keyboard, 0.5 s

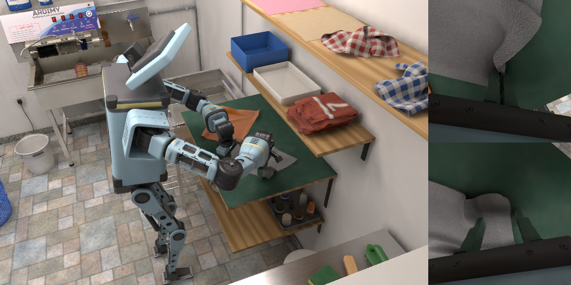R 169 1187 1201, 2 100 2, -46 2 -89, 54. L 8 1192 1299, 5 100 7, -54 9 -84, 5. Base. Camera 2092, -3 64 77, 100 5 0

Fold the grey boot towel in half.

R> d2 f8 w4 x12 L> x5
